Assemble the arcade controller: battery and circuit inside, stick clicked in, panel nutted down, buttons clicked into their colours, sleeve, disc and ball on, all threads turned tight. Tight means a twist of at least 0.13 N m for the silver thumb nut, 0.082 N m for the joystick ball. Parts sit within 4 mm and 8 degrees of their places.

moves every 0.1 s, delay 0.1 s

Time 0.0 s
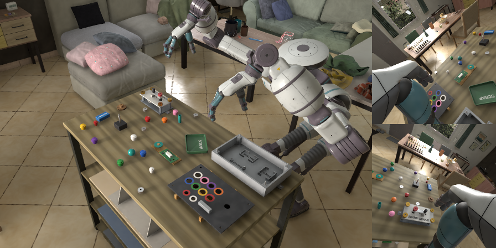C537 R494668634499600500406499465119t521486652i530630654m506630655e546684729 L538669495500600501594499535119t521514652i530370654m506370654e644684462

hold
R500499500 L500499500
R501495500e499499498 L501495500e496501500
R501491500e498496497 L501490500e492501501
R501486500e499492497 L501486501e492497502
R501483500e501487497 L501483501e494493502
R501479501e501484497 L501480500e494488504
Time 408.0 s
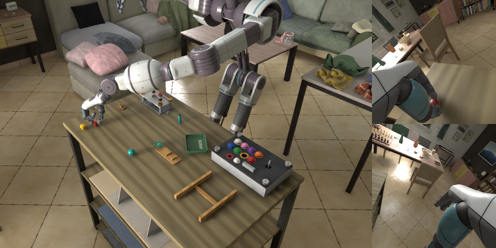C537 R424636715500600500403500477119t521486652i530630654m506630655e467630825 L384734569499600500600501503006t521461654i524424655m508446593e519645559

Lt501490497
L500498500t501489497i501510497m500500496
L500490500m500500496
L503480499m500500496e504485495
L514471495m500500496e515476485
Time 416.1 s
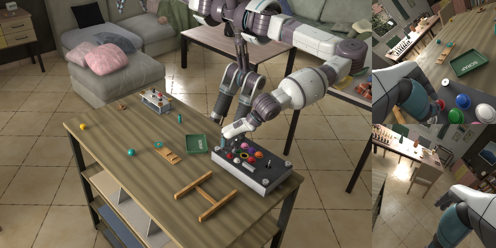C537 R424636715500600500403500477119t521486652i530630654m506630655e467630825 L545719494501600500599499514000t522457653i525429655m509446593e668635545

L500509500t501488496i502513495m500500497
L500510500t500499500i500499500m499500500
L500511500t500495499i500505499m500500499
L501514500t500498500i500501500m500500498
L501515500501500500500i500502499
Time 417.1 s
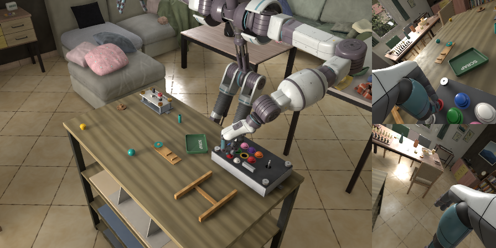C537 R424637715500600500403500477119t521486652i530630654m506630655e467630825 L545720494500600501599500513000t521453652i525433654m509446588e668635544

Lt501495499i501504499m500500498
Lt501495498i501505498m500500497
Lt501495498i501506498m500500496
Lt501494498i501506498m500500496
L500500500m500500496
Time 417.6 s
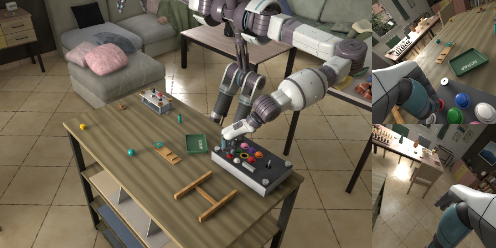C537 R424636715500600500403500477119t521486652i530630654m506630655e467630825 L545720494500600501599500513000t522451651i525434654m509445584e668635544

L500503500i501506498m500500496
L500508500m500499497
L500513500t500495499i500505498m500499498
L501518500t500496499i500504499
L501520500t500498500i500502500
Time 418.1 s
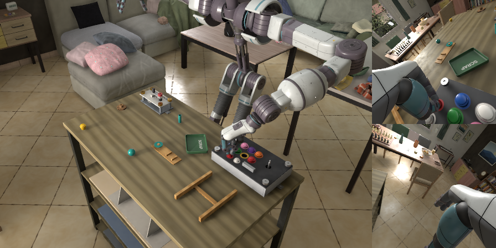C537 R424636716500600500403500477119t521486652i530630654m506630655e467630825 L545721494500600500599500514000t521451652i525435653m509444580e667635544

Lt501499500i500501500m500500501
L502514500m500500502
L502504500
L502498500t501499500i500499500
Li500499500m500501501
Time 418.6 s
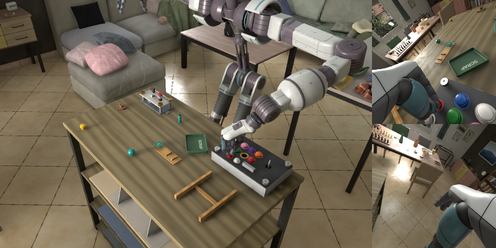C537 R424637715500600500403500477119t521486652i530630654m506630655e467630825 L545721494500600501599500513000t521451652i525435654m509444581e668635544

L501499500t501500500m500501502
hold
Lt500498500i500502500
L499499500t500505501i499494501m500500510
L497491500t500509501i499490501m500501509
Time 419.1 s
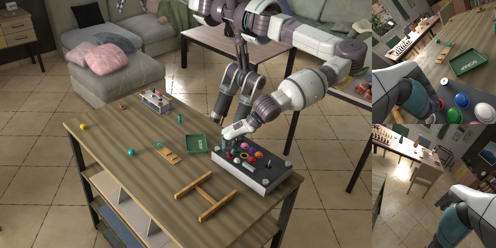C537 R424636715500600500403500477119t521486652i530630654m506630655e467630825 L545720494500600501599500513000t522452652i525433654m509445583e668635544

L493481502t500512501i498488501m500500507
L480475507500499500500t500512500i499488500m500500502
L465476513t500511500i499489500
L452483518500498499500t500509500i499491500m500500501
L446490519500498499500i499494500
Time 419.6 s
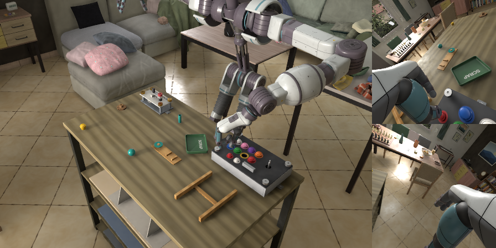C537 R424636715500600500403500477119t521486652i530630654m506630655e467630825 L536710498500600501599500515016t521468653i523416655m509446592e662634541

L444497520500497500500
L444500519e460494480
L445502520500497501500e457493481
L444502520e455493482
L445504520499497500500
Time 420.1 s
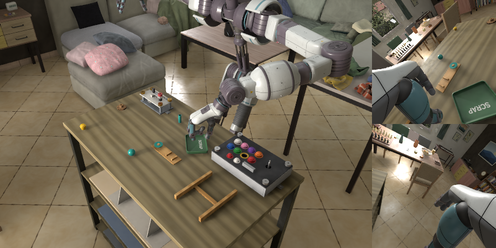C537 R424636715500600500403500477119t521486652i530630654m506630655e467630825 L508709508500600501598499519022t521472653i522412655m509446593e641631531

L444506520499497500500
L444504520500497500500
L444504520500497500500e447497489
L445504520499497501500e446497492
L444504520499497501500e446499494
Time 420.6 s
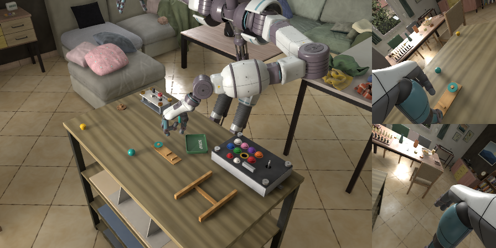C537 R424636715500600500403500477119t521486652i530630654m506630655e467630825 L483711518501600501597499523022t521472653i522412655m509446593e620631526

L444504520500497501500e445501497
L445507520500497500500e444503499
L444503519499497501500e445502502
L445504520499497500500e444503504
L445504520499497500500e444504507
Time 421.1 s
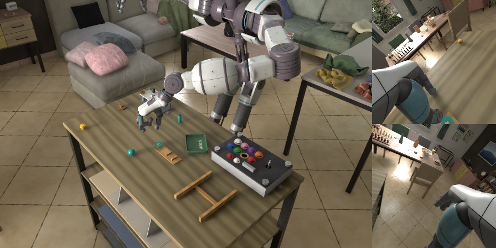C537 R424636715500600500403500477119t521486652i530630654m506630655e467630825 L452714529501600501596499529022t521472653i522412655m509446593e586631526

L444504520500497501500e444504510
L444504520500497501500e444504513
L445505520499497501500e444505516
L445505520499497500500e445507518
L444503520499497501500e445506521
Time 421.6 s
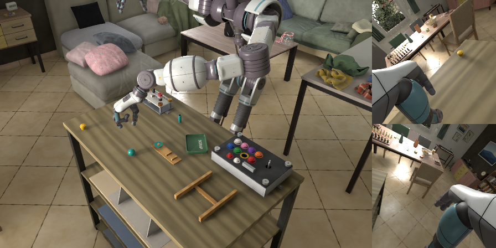C537 R424636715500600500403500477119t521486652i530630654m506630655e467630825 L425716540501600501594499534022t521472653i522412655m509446593e558633534

L444506520500497500500e445508525
L444505520499497501500e446508528
L444505519e446509532
L445507520499498501500e448511535
L444507519499497501500e447512540
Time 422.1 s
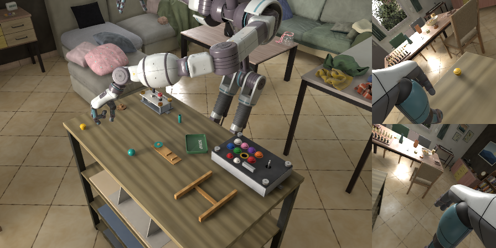C537 R424636715500600500403500477119t521486652i530630654m506630655e467630825 L400718550501600501593499538022t521472653i522412655m509446593e536636545

L446510519e447515545
L449514518499498500500e450518549
L455516515499498501500e455519549
L469522511
L483520504
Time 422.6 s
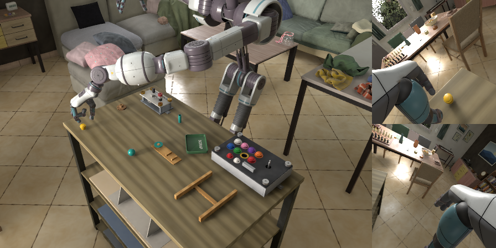C537 R424636715500600500403500477119t521486652i530630654m506630655e467630825 L372724561501600501591498542022t521472653i522412655m509446593e508646573

L495512499
L500506498
hold
hold
hold
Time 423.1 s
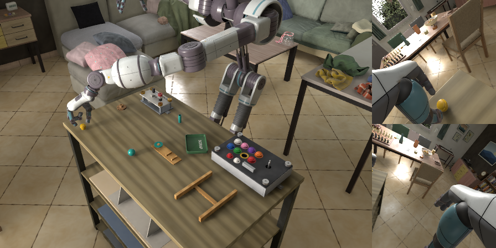C537 R424636715500600500403500477119t521486652i530630654m506630655e467630825 L370728561500600501591500542022t521472653i522412655m509446593e506649575

hold
L500500500
L500501502
L500502504
L500504504
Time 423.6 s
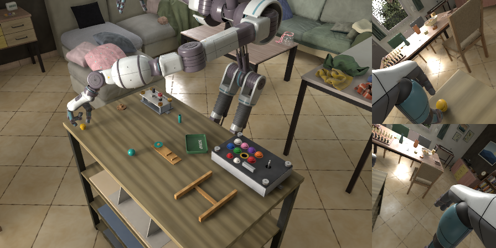C537 R424636715500600500403500477119t521486652i530630654m506630655e467630825 L369729562500600500591500542022t521472653i522412655m509446593e506649575

L500505502
L500506501
L500506500
L500506500
L500506500
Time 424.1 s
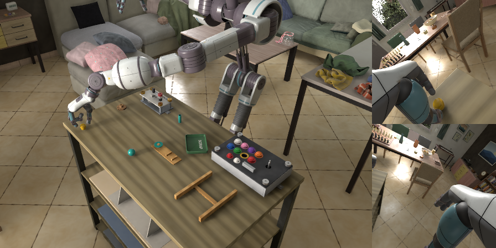C537 R424636715500600500403500477119t521486652i530630654m506630655e467630825 L370731562500600500591500542022t521472653i522412655m509446593e506651576

L500506501
L500506500
L500505500
hold
L500501500
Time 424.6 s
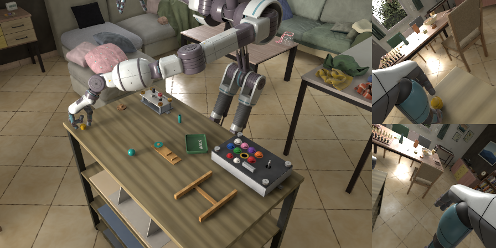C537 R424636715500600500403500477119t521486652i530630654m506630655e467630825 L369734562500600500591500542022t521472653i522412655m509446593e506652577

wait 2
Lt500497500i500502500
L500501501t500494500i500505500
hold
Lt500495500i500505500
Lt500496500i501505500
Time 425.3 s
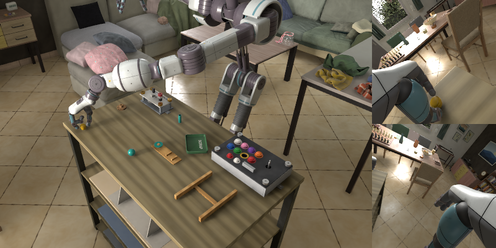C537 R424636715500600500403500477119t521486652i530630654m506630655e467630825 L370735563500600500591500542015t521466653i523416655m509446593e506652577

Lt500496500i501505500
Lt500500499i500502500
Lt500496499i500505499m500500498
Lt501492498i501509498m500501496
L501495499t501490498i502510497
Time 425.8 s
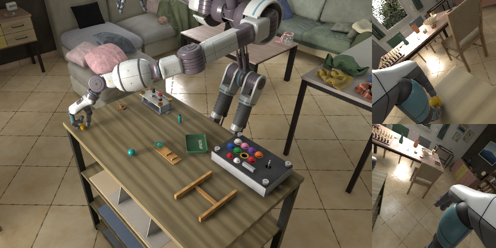C537 R424636715500600500403500477119t521486652i530630654m506630655e467630825 L370734563500600500591500542012t521465653i523419655m509446592e506652577

L502485499t501489498i502511497m500500496
L512477496m500500496e514480478
L527475492500501500500m500500496
L543477485500502500500t501489497m500500496
L552482482501502500500
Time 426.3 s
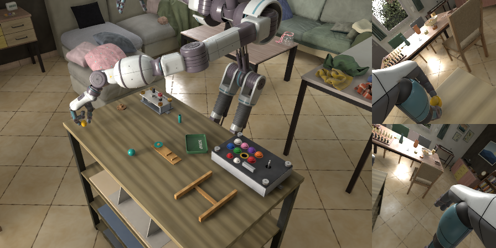C537 R423636715500600499403500477119t521486652i530630654m506630655e467630825 L376726561500600499591501541011t522464653i524420655m509446586e515644563

L556486481501502500500m500500496e553481451
L556489481501503499500e553482457
L556490482501503499500m500500497e553485462
L557492482501503499500m500499498e554489466
L557493482501503499500e555490470
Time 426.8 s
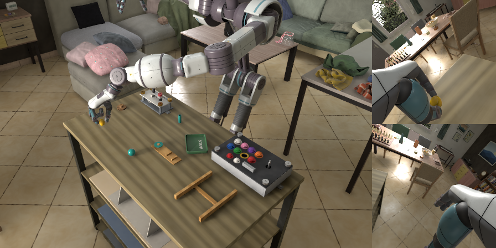C537 R424636715500600500403500477119t521486652i530630654m506630655e467630825 L403720551499600499593501537010t522464653i524420655m509446581e542636542

L557493481501503499500m500498498e554491474
L557493481501503499500e556492477
L557493481501503499500e557492479
L557494481501503499500e557493482
L557494481501503499500e557494485
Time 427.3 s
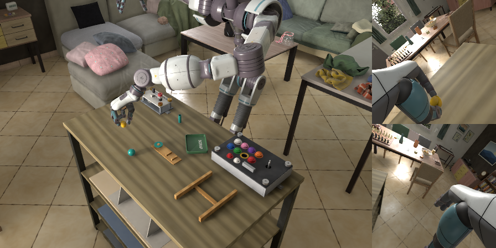C537 R424636715500600500403500477119t521486652i530630654m506630655e467630825 L431716541499600500595501533012t522464653i524420655m509444578e569632530

L556492481501503499500e558493489
L557493481501503499500e558494492
L557493481501503499500e558495495
L557493481500503499500e558496497
L556493482500503499500e558497500
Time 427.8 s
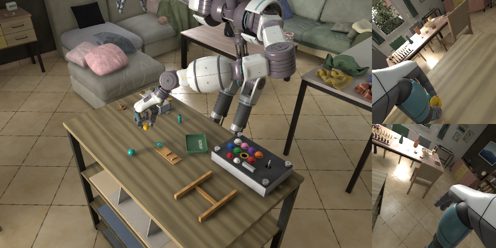C537 R424636715500600500403500477119t521486652i530630654m506630655e467630825 L459712531500600500596500528012t522464653i524420655m509444578e598629525

L556494482501503499500e557498502
L556492481501503500500e557498505
L556494481501503500500e557500508
L556492481500503499500
L556492482500504499500
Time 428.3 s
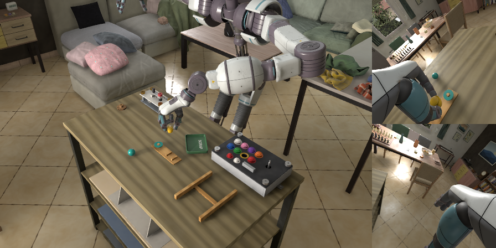C537 R424636715500600500403500477119t521486652i530630654m506630655e467630825 L483710523499600500597501523012t522464653i524420655m509444578e622629526

L556494482501503499500
L556494481501503500500
L555492481501503500500
L556493481500503499500
L555493482500503499500
